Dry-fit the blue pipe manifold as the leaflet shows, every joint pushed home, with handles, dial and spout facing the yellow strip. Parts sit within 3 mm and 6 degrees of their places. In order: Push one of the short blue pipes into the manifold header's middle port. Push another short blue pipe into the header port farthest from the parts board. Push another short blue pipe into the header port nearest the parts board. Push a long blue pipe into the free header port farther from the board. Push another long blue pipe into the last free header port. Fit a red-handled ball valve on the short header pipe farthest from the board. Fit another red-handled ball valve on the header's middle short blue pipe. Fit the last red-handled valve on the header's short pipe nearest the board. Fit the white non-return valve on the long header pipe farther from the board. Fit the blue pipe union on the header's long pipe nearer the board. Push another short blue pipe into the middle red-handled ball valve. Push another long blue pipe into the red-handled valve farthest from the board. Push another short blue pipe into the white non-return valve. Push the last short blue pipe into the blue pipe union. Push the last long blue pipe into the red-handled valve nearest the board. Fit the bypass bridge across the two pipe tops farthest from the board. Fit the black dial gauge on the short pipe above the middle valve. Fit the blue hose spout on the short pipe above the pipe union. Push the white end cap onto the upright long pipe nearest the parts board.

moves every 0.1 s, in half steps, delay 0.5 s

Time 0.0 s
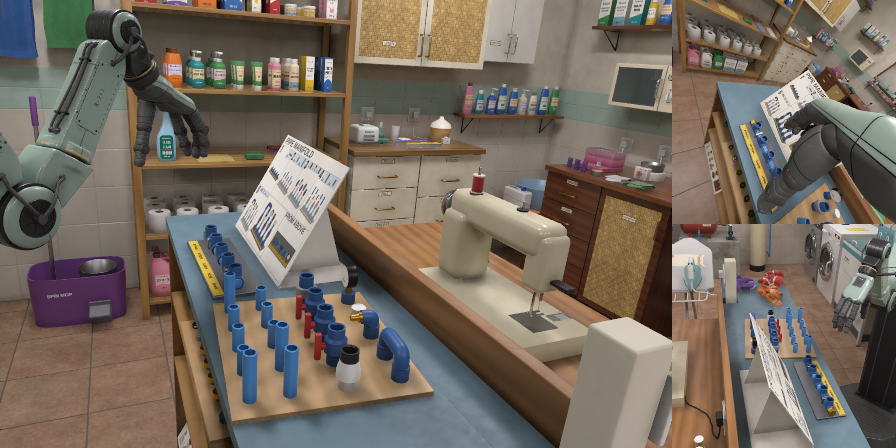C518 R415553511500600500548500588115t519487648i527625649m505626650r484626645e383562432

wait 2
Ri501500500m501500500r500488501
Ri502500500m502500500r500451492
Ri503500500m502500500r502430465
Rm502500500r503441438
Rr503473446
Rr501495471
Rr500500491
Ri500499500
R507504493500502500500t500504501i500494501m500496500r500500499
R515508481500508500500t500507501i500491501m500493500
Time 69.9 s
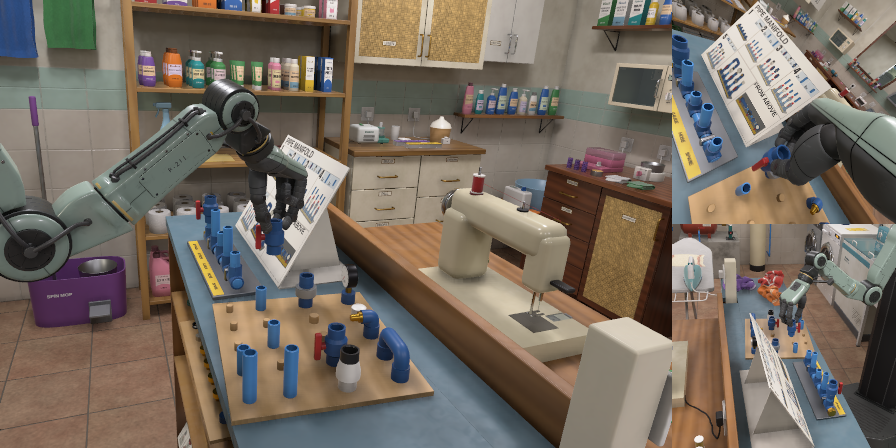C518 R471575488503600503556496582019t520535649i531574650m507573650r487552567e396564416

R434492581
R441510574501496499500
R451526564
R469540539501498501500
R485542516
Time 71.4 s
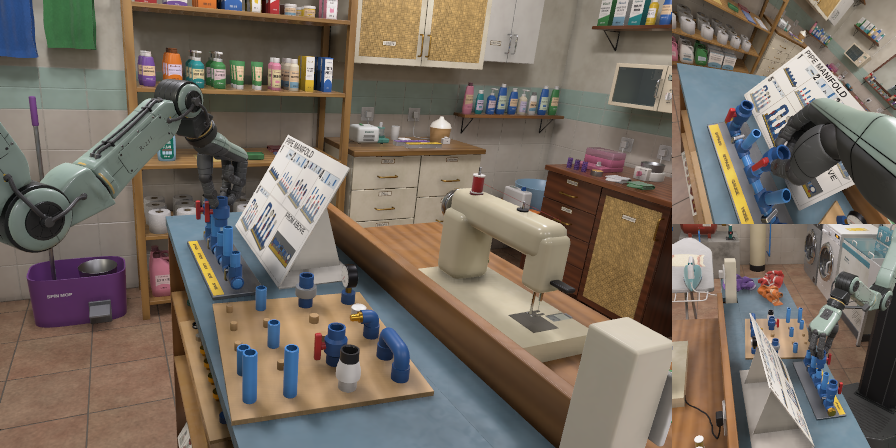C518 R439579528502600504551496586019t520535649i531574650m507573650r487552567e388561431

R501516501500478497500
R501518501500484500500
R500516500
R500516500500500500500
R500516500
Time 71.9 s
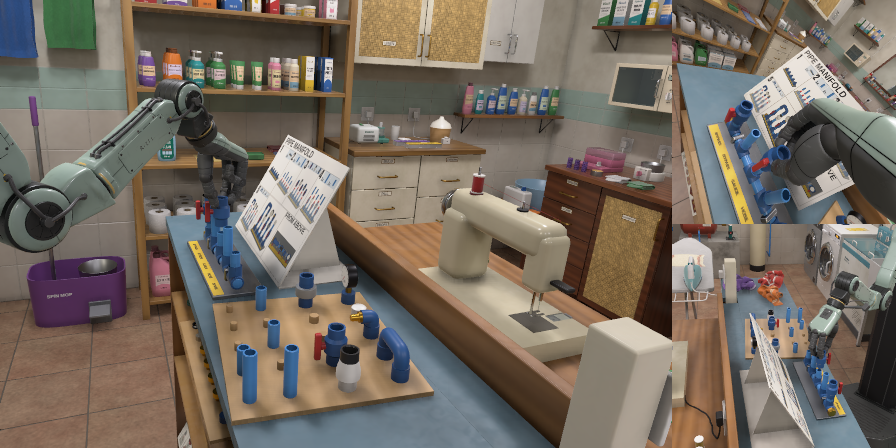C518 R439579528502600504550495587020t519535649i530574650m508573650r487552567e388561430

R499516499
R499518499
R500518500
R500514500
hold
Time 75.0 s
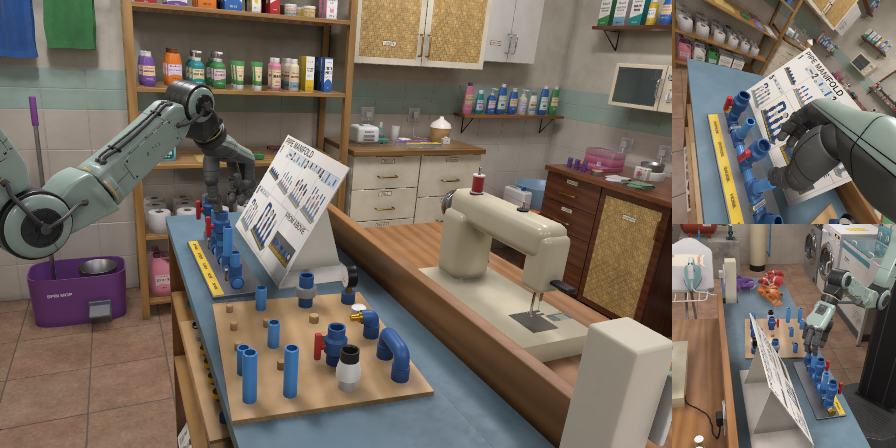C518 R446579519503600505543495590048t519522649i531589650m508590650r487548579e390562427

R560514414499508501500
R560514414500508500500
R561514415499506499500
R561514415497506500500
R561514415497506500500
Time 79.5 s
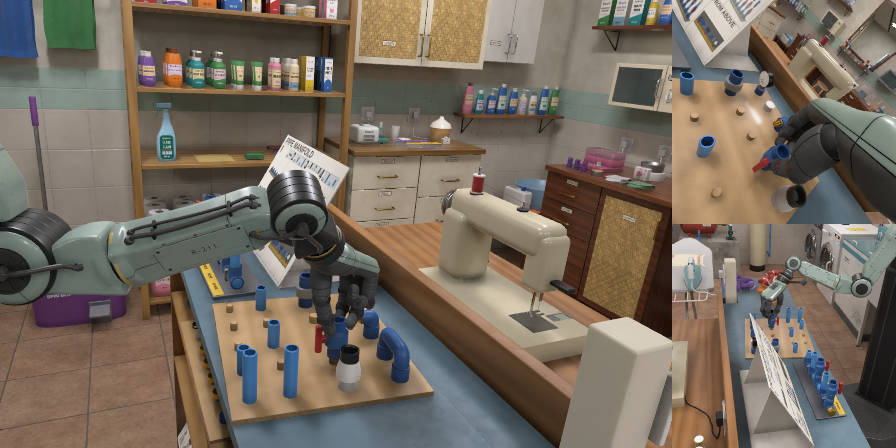C518 R506599434503600503561496579020t520537649i531576650m508575650r487550571e406563396

R437482575501496501500
R438482577501496501500
R438482577501494501500
R437482575
R437482575500496500500
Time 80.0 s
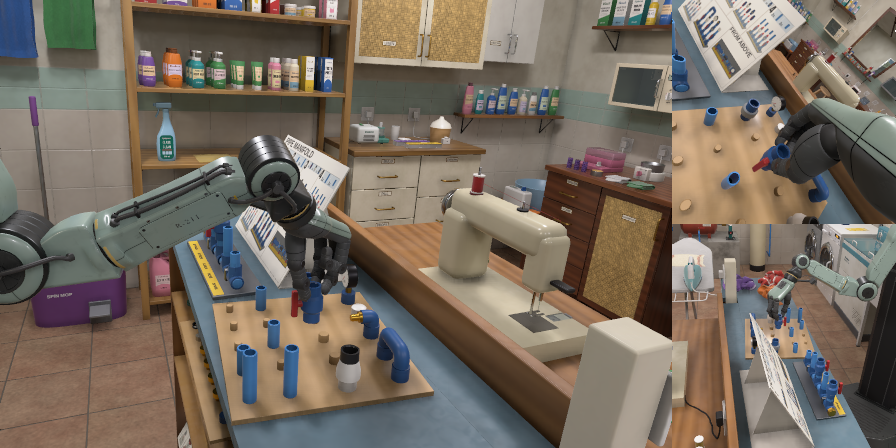C518 R493591449503600503559496581020t520537649i531576650m508575650r487551568e400565400

R438480577500496500500
R438480577501496501500
R437482575501494501500
R438482574
R442482569500496500500
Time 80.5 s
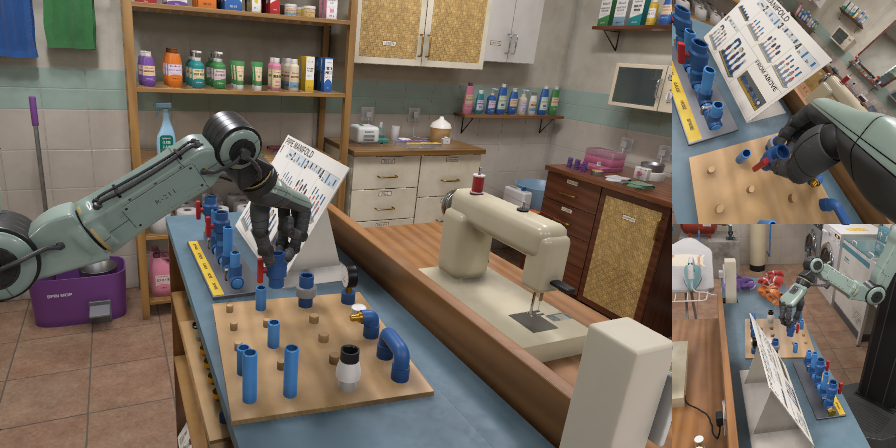C518 R474586472503600503555496583020t520537649i531576651m508575650r487551568e391567406

R455486556
R469490539501498501500
R485496519
R496498504
hold
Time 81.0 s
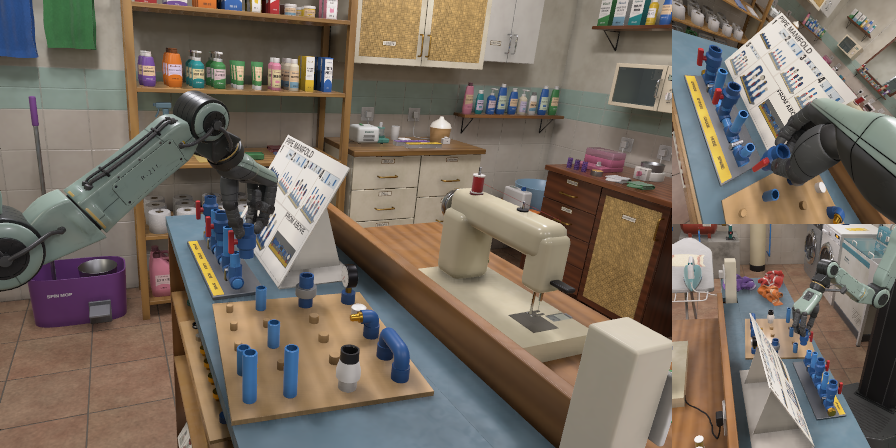C518 R457581493503600503552496585020t520537649i531576651m508575650r487551568e388567413

hold
hold
hold
hold
R501508499501496501500
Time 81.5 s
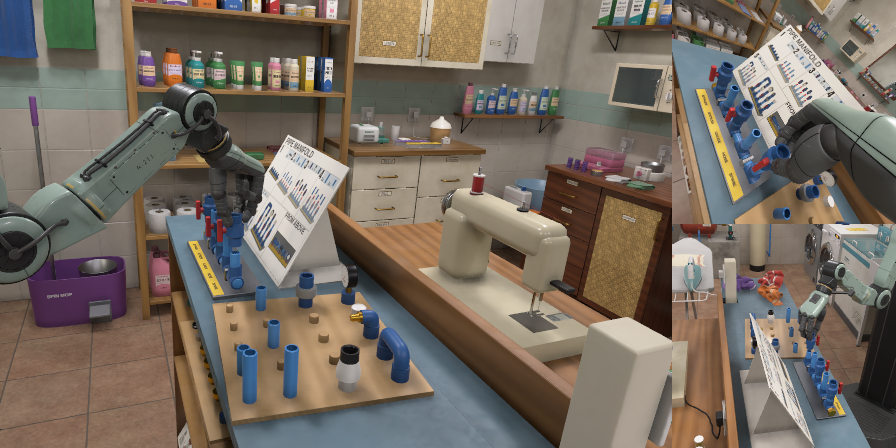C518 R452579498502600503551496586020t520537649i531576651m508575650r487551568e388566415

R503514497503492503500
R503516497503494503500
R501516499
R499516499
R497516500
R500518500
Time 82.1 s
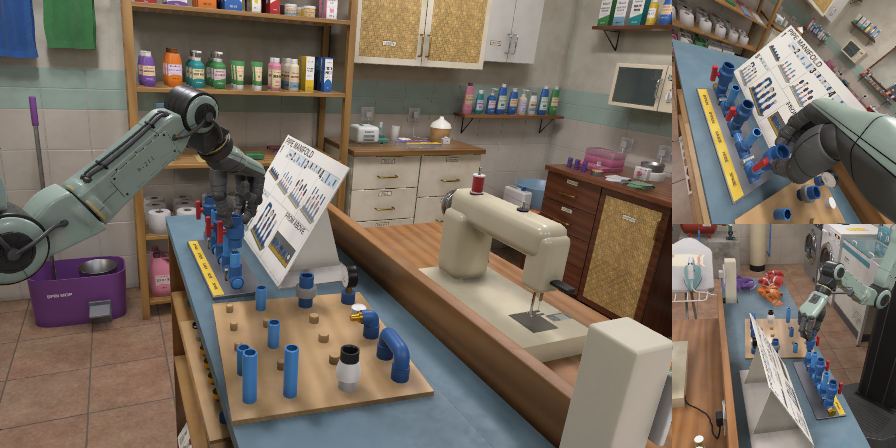C518 R453581498501600504549496587020t520537649i531576651m508575650r487551568e388566415

R500518500
R500516500
R500514500
hold
hold
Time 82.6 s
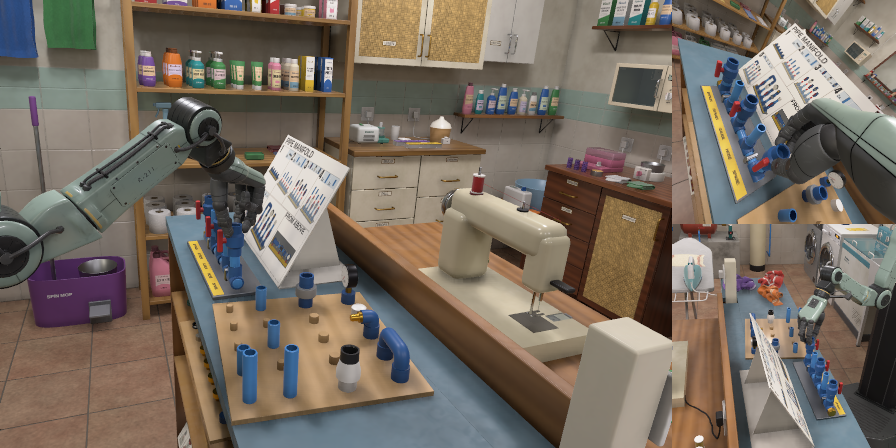C518 R452585498500600505548495588020t520537649i531576651m508575650r487551568e387567413

hold
R500504500t501515496i499492497m500494498
R500502500t500505499i500497499m500498499
R500500500t500499500i500501500m500501500
hold
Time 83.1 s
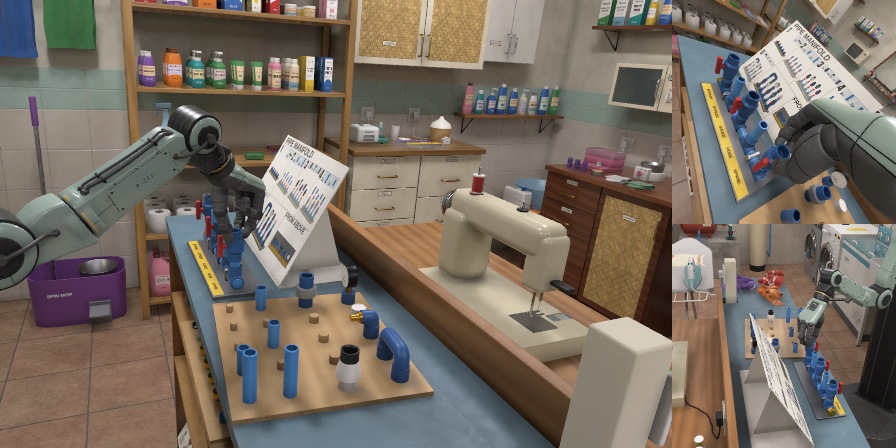C518 R453588498501600505548495588020t520537649i531576651m508575649r487551568e386567412

Rt500499500i499501500m500501500
Ri500501500m500501500
Rt500498500i500503500m500503500
Rt500494500i500507500m500507500r500499503
Rt500491500i500508500m500510500r500498507
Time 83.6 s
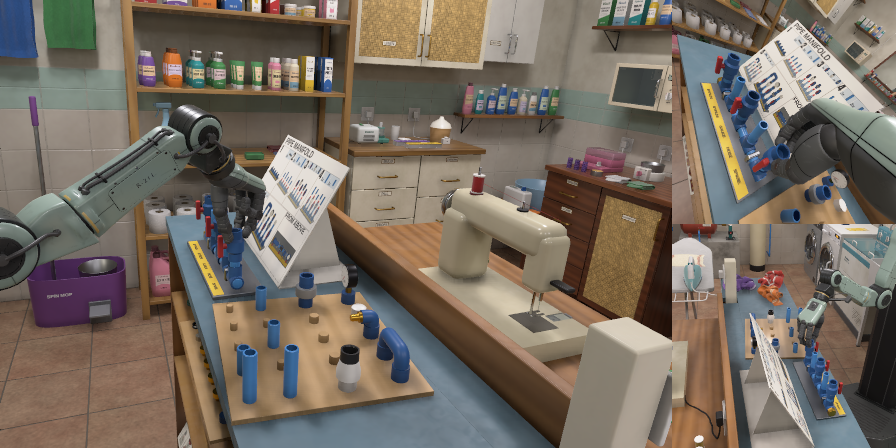C518 R453588498500600505548495588023t520535649i531577650m508576650r487551568e386567412

Rt500490499i500509499m500511500r500497508
Rm500506500r500499507
Ri500503500r500500505
Rt500499500r500500503
R500498500r500500502
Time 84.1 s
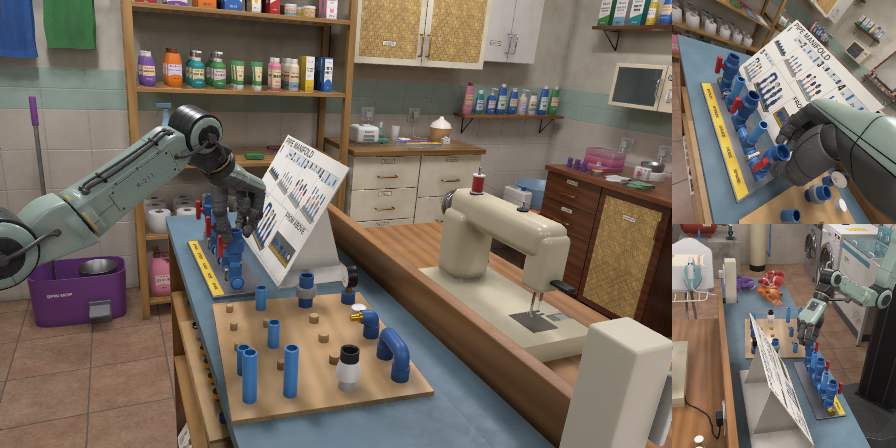C518 R453588498500600505548495588036t519529649i531584651m508583650r487550571e386567412

R500484500
R501470496
R510462487500504500500
R519464474500508500500
R537476450500514500500
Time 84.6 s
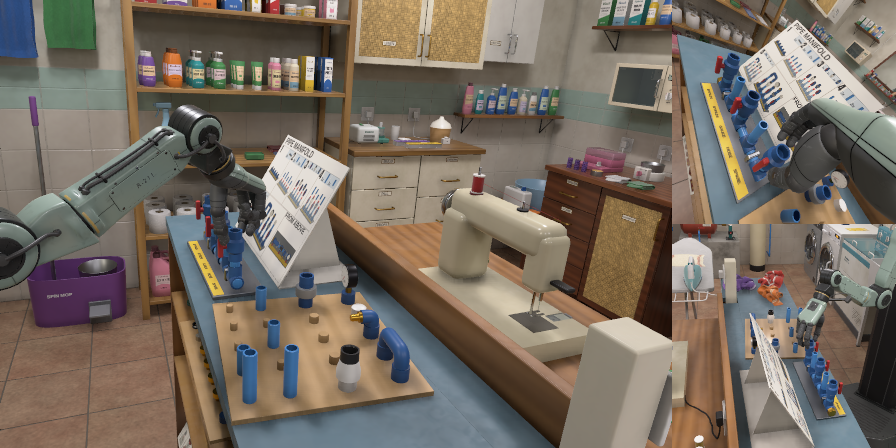C518 R453588498500600505548495588048t519522648i531590650m508589650r487549579e386567412

R553492426499520499500
R560506416499522499500
R560512416500522500500
R560516416499522501500
R561516418497524500500
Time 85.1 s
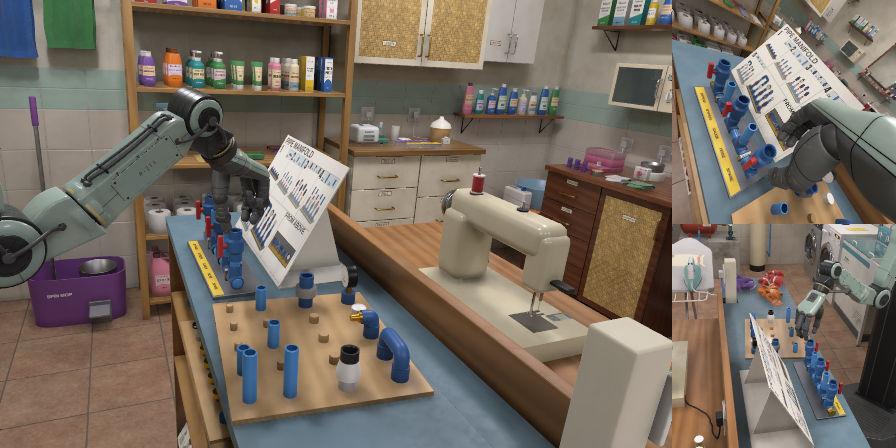C518 R457579492501600505553495584048t519522648i531590650m508589650r487549579e388567412

R561516418499524499500
R560516416499522499500
R560516416499522499500
R560514416496524499500
R560514419496524499500
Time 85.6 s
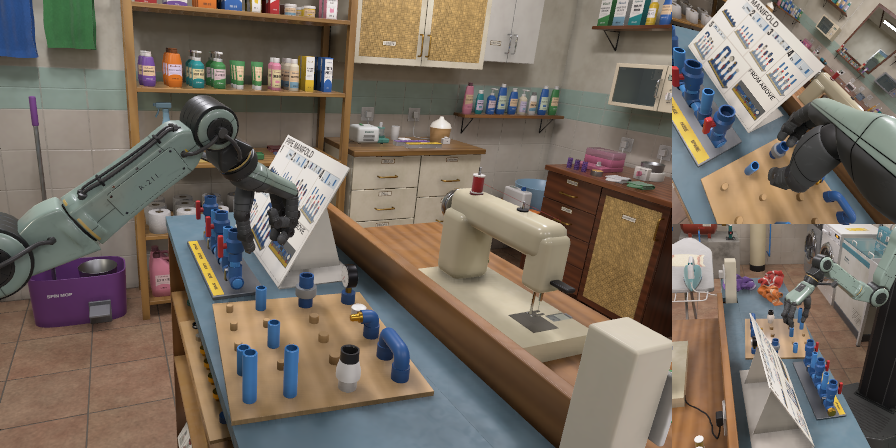C518 R474582468502600505570495571048t519522648i531590650m508589650r487549579e389568405

R560514419499524499500
R560516416499522499500
R560516416499522499500
R560518419499524499500
R556522424499522499500
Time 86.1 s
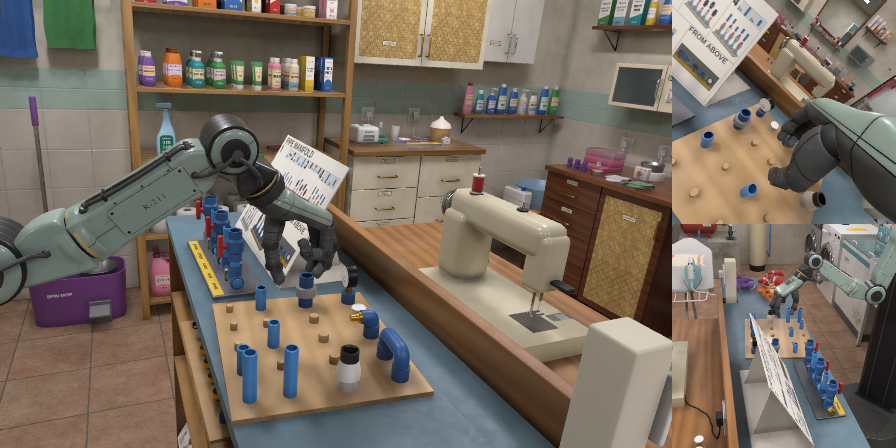C518 R490586447503600503583496556048t519522648i531590650m508589650r487549579e391568401

R542524444499516499500
R526524467499510499500
R511516486
hold
hold
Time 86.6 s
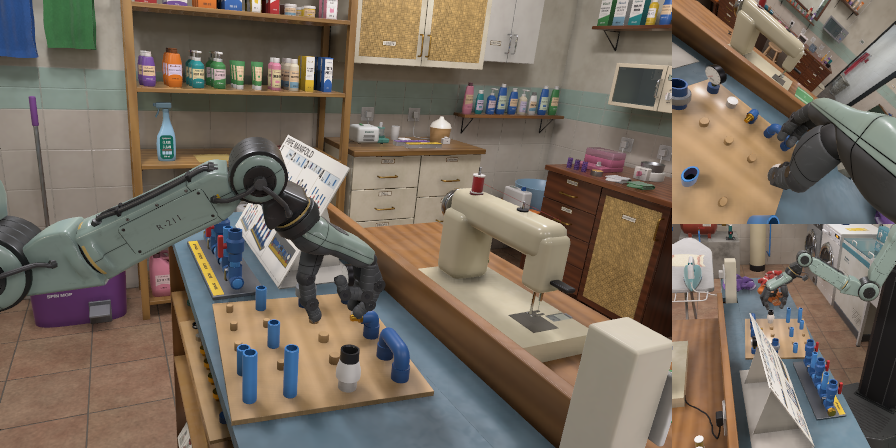C518 R508592422503600502594496534048t519522648i531590650m508589650r487549579e399566396

R499500501499500499500
R500500500
hold
hold
R497512500t500503500i500495500m500497500
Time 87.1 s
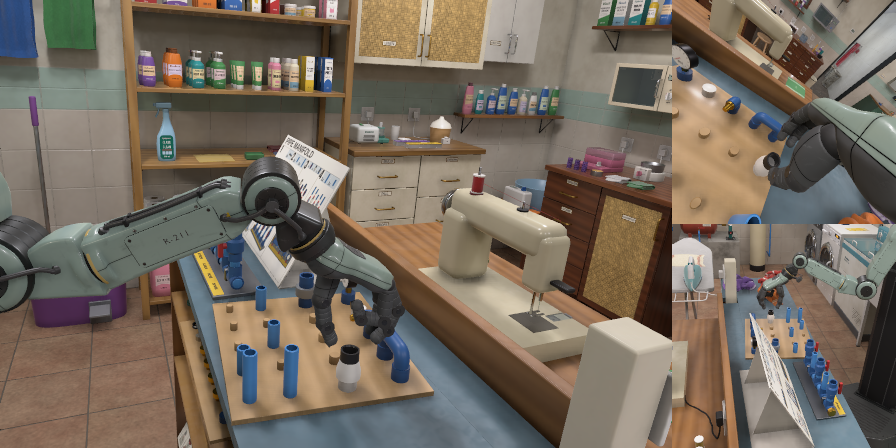C518 R511595417504600502595496530048t519522648i531590650m508589650r487549579e400565395

R496526499500502500500t500505500i500494500m500495500
R497532497i500494500m500495500
R500530500t500504500i500494500m500495500
R500522500t500503500i500494500m500495500
R500512500t500503500i500494500m500495500
Rt500504500i500494500m500495500
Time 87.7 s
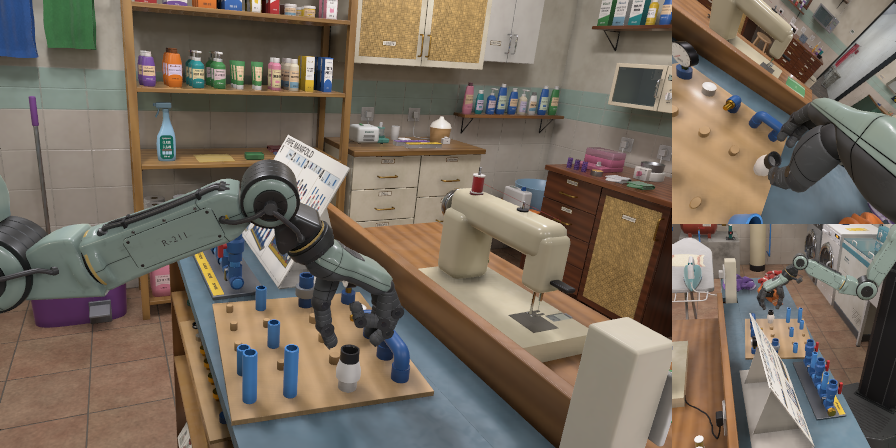C518 R511598417504600501595496530042t519525648i531586650m508587650r487549579e399566395

Rt500504500i500494500m500495500
Rt500504500i500494500m500495500
Rt500501500i500498499m500495500
Rt500499500m500495500
Rm500495500
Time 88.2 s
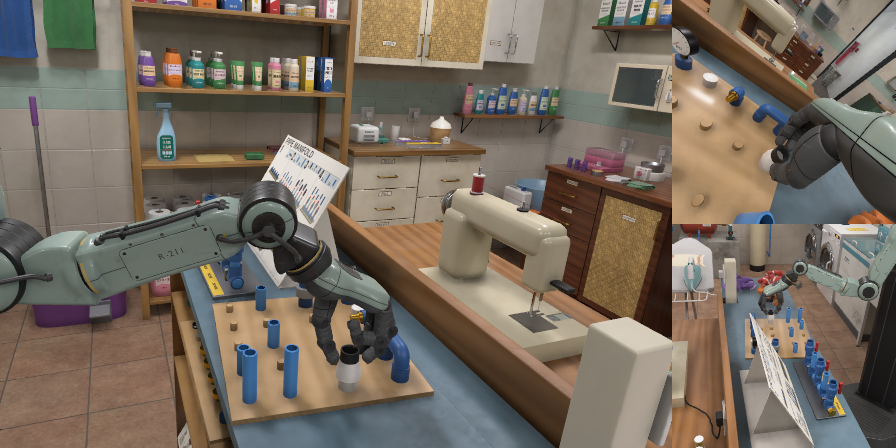C518 R511603417504600501596496529030t520530649i531578650m508580650r487549579e398566395

Rt501506499i499497499m500499499
Rt501514497i499494499m500497498r500500497
Rt501512497m500498498
Rt501511497i499493498m500496498r500500496
R500498500t501512498i499492498m499495498r500500497
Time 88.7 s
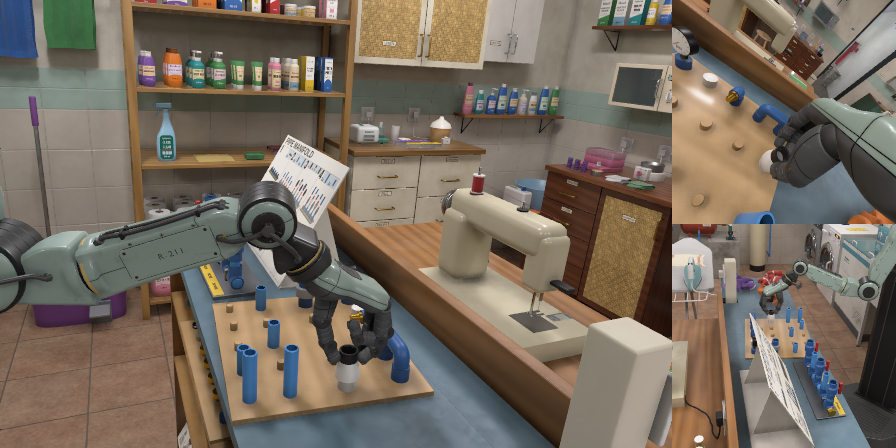C518 R511603417504600501596496529024t519530649i531574650m508572650r487549579e398566395

R500484500t501513497r500500497
R500464500t502514497i498492498m500494498r500500497
R499442501m500495498r500500497
R496424504i498491497r500501497
R489414517t502514497r500501497
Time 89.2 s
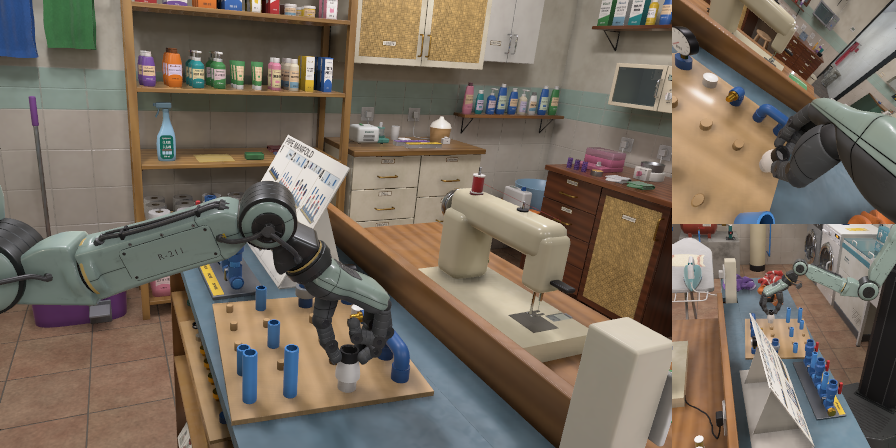C518 R511603417504600501596496529021t519533648i531573650m508572649r487549575e398566395

R480412533500498500500t502516496i498490496m500494497r500501497
R466428556t503518495i498489496m500493497
R454450575500498503500t503519495r500501498
R446472586500496503500r499502499
R444486591
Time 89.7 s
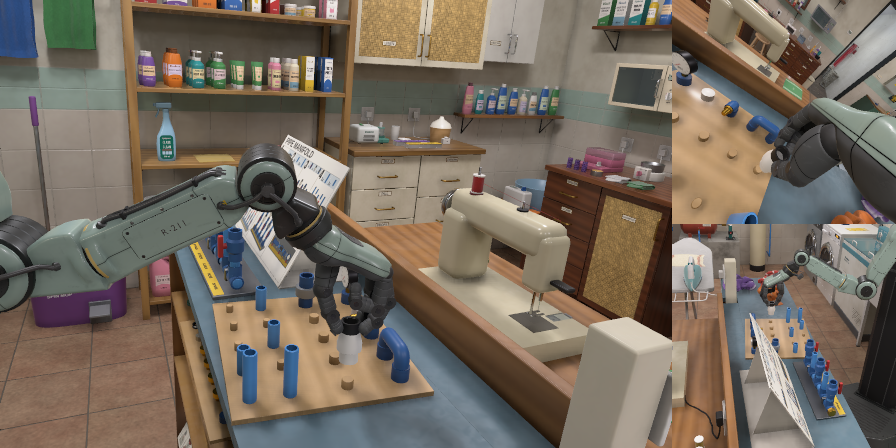C518 R510589418505600501596495529020t519533648i531573650m508572649r487549571e400565395

R444492591500498500500
R444490591500498500500
R443492589501496501500
R443492589
R446490589
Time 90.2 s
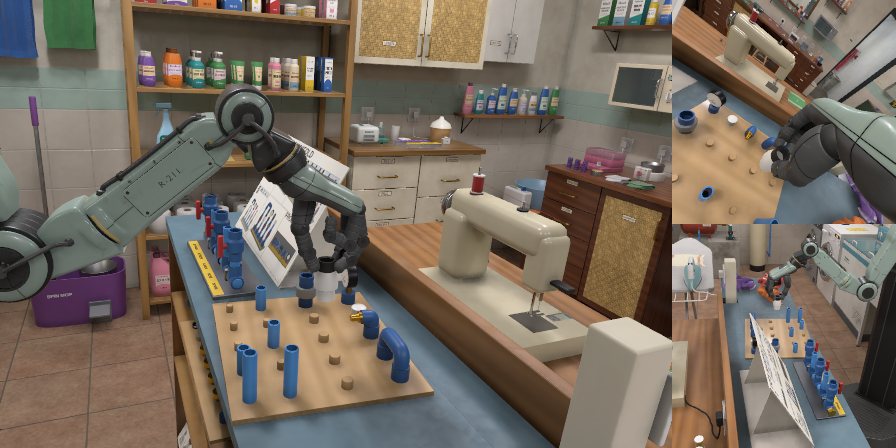C518 R499574436504600501595496531020t519534648i531573650m508572649r486551568e401565401

R446490589500496500500
R444492591
R444492591501496501500
R444490588
R444490588501498501500
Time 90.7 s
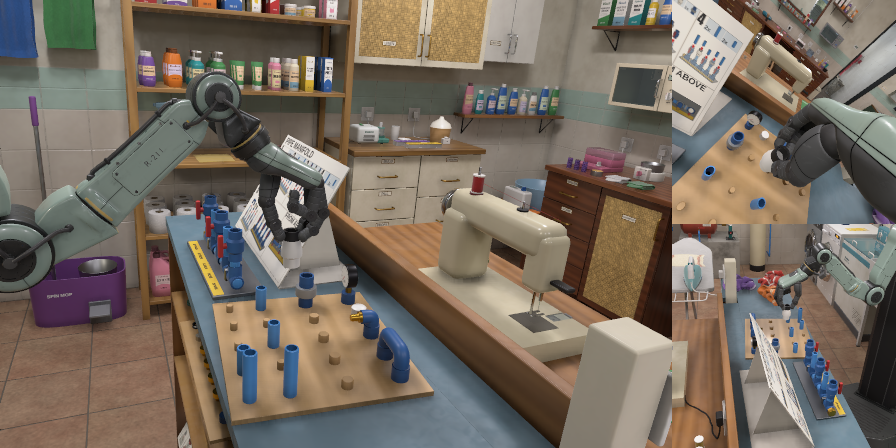C518 R483572462505600501594495533020t519534648i531573650m508572649r486552568e394566409

R444492591500498500500
R444492591500496500500
R446490589
R446490589501498501500
R444490588501496501500
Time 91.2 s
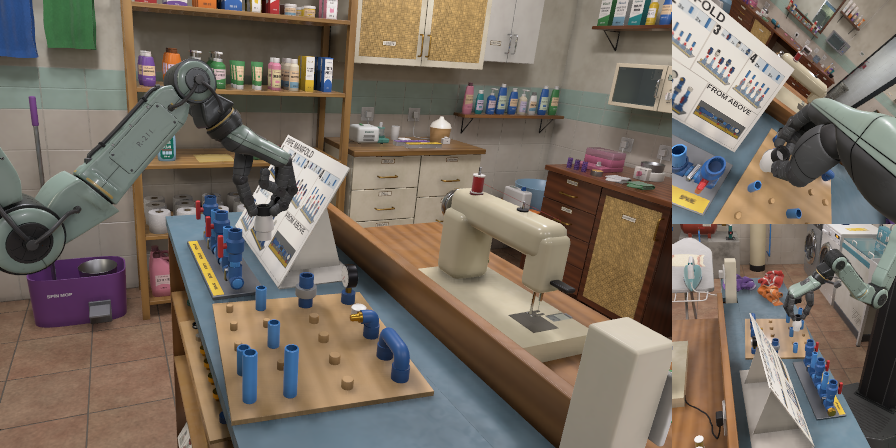C518 R466569489504600502593495536020t519534648i531573650m508572649r486552568e391564421

R444490588
R444490591
R444492591500496500500
R446500586t504519495i498489496
R450512579
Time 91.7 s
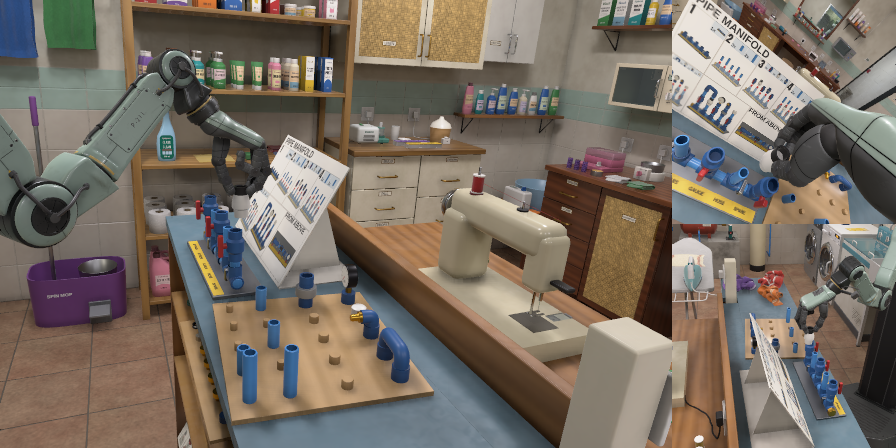C518 R452567512504600501593496538020t519534648i531573650m508572649r486552568e389560432

R465524555503498500500
R480530530
R493520510
hold
R501500499
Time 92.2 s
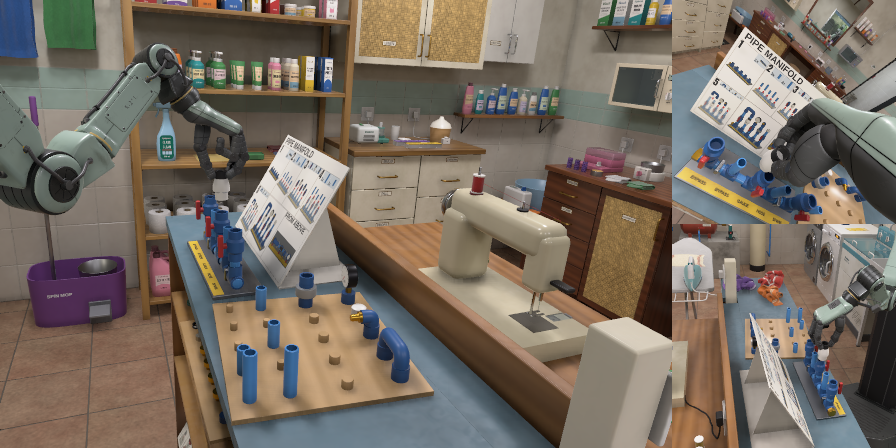C518 R437566536504600501592496540020t519534648i531573650m508572649r486552568e385553448

hold
hold
hold
hold
R501508499500500503500
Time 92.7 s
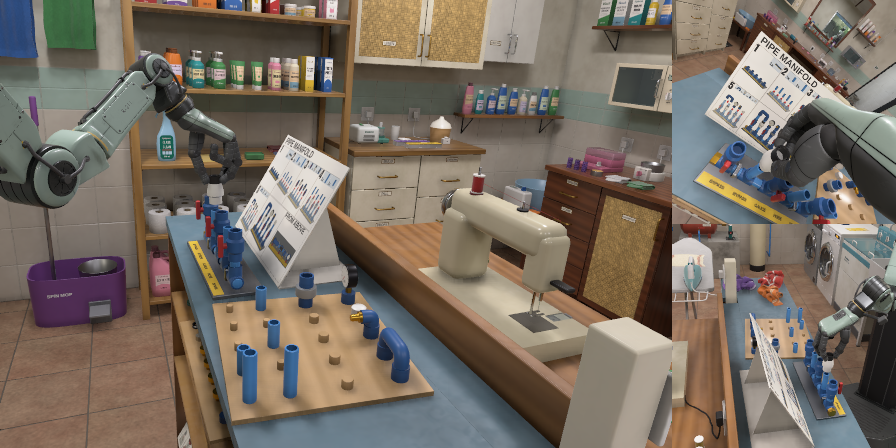C518 R433571542504600502591495541020t519534648i531573650m508572649r486552568e382551451

R503516497500500506500
R501518499500500506500
R501516499i498488496m500494498
R500516500
R500516500t504516496i498490497m500496499
R500516500t504513497i498491497m499497499
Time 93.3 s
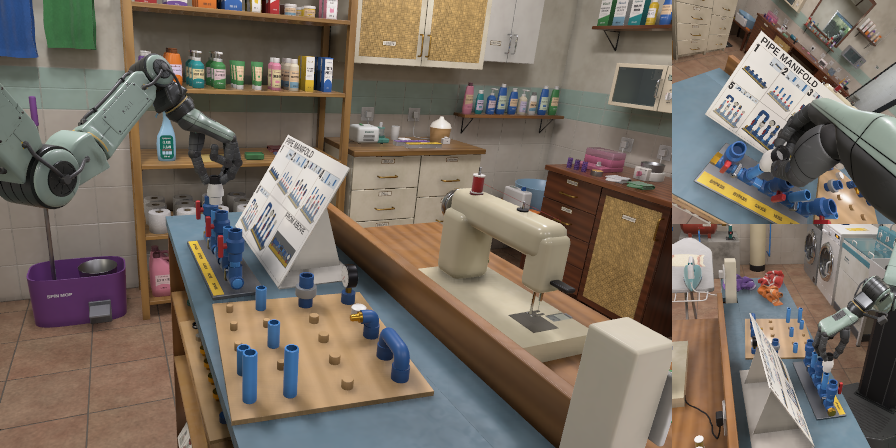C518 R433571542503600502591496541020t519534648i531573650m508572649r486552568e383552450

R501518499
R501518499t503513497
R500514500
R500508500
Rt503515496i498490496m500496498
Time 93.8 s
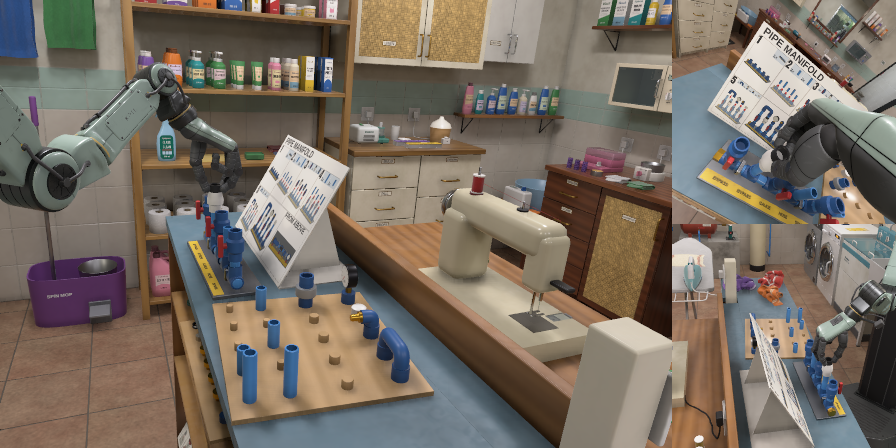C518 R433577542501600502591498541020t520534649i532573650m508572650r486552568e383553449

Rt503517495i497489496
Rt503519495i497488496m500495498
hold
Rt503518495
Ri498487496
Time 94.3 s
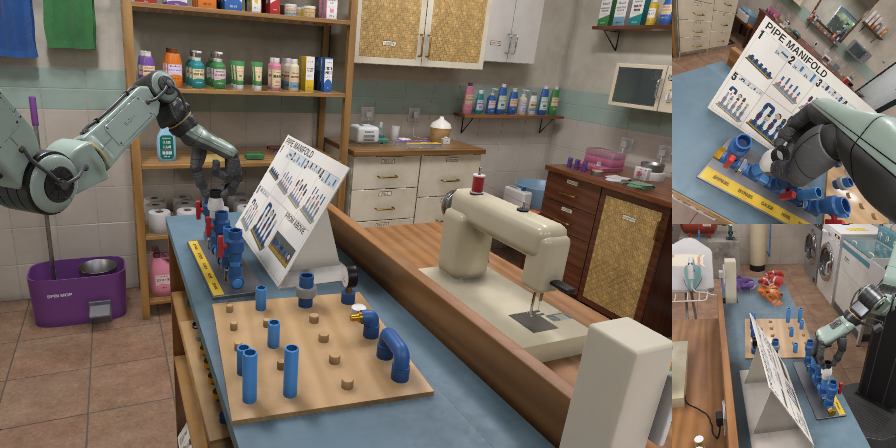C518 R433579542501600502591498541020t520533649i531573650m507572649r486552568e383553448

hold
hold
hold
hold
hold
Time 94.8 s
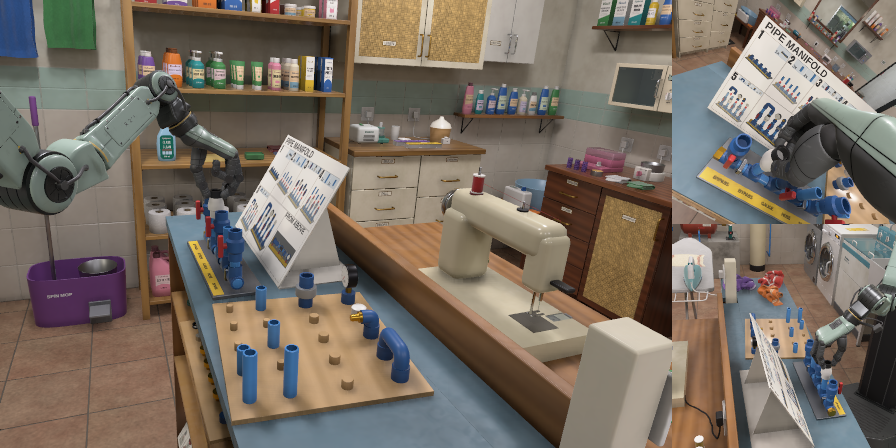C518 R433579542501600502591498541019t520534648i531573650m507572649r486552568e383553448

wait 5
R500504500t501509498i499494498m500498499
R500500500t501500500i500499500m500499500
Rt500499500i500501500m500501500
hold
Rt500500499i500501500m500501500
Rt500499500i500501500m500502500
Rt500496500i500505500m500506500r500500501
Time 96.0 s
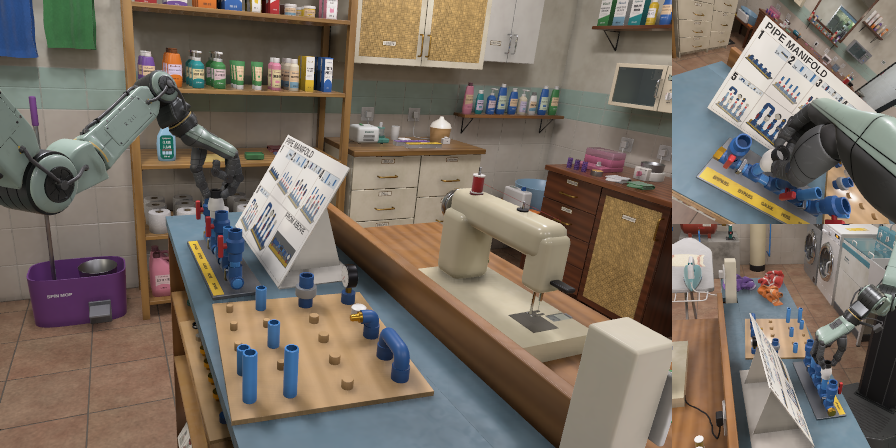C518 R433579542501600502591498541020t519533648i531573650m507572649r486552568e383553448

Rt500492500i499512499m500512500r500498505
Rt500490500i499513500m500513500r500499506
Ri500510500m500510500r500499506
Rt500498500r501499506
Rm501502500r501498505
Rr501498504
R500496500r500499502
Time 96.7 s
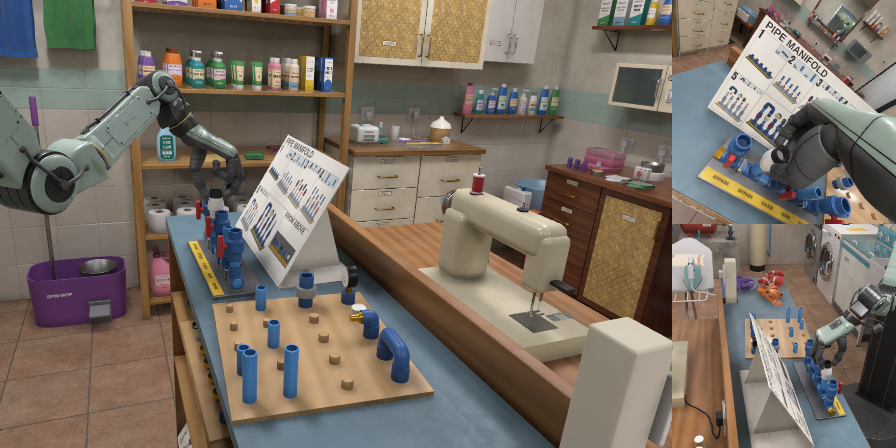C518 R433579542501600502591498541038t519526648i531583650m508582649r486551571e383553448

R500484500
R501470499
R510464490
R521468478
R541484456500502500500
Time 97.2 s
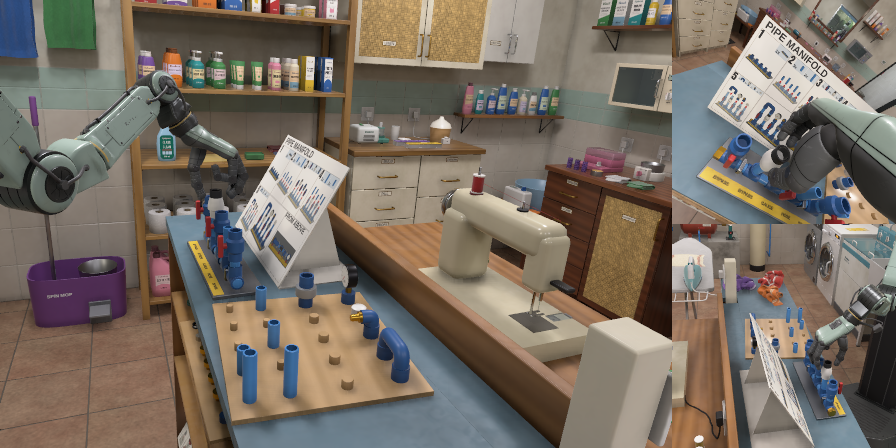C518 R433579542501600502591498541049t519522648i531590650m508589649r487549579e383553448

R561504436499504499500
R567518429499504499500
R567524429500504500500
R567526429500504500500
R567528429500504497500
